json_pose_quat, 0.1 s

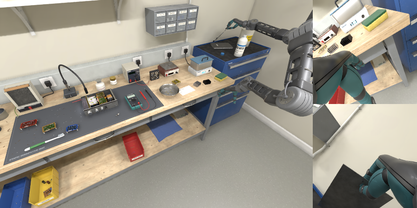R 799 -354 913, 70 29 -66, 60 26 76, 0, tips 15 36 123, 21 46 124, 4 47 123, -12 47 120. L 257 267 624, -1 0 -100, -100 1 1, 96, tips 15 12 123, 21 -106 124, 4 -106 125, -13 -107 122. Base. Camera -152 1203 1346, 62 -42 -66, -57 -82 -1
{"right": {"position": [0.799, -0.354, 0.913], "rotation": [0.232, 0.502, 0.759, 0.344], "gripper": 0.000, "thumb": [0.015, 0.036, 0.123], "index": [0.021, 0.046, 0.124], "middle": [0.004, 0.047, 0.123], "ring": [-0.012, 0.047, 0.120]}, "left": {"position": [0.257, 0.267, 0.624], "rotation": [0.004, 0.704, -0.710, -0.001], "gripper": 0.096, "thumb": [0.015, 0.012, 0.123], "index": [0.021, -0.106, 0.124], "middle": [0.004, -0.106, 0.125], "ring": [-0.013, -0.107, 0.122]}, "base": [0.000, 0.000, 0.000]}

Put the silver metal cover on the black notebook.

{"right": {"position": [0.800, -0.355, 0.897], "rotation": [0.233, 0.502, 0.758, 0.346], "thumb": [0.015, 0.068, 0.108], "index": [0.017, 0.019, 0.106], "middle": [0.005, 0.038, 0.117], "ring": [-0.011, 0.042, 0.118]}, "left": {"position": [0.258, 0.266, 0.624], "rotation": [0.005, 0.704, -0.710, 0.000]}}
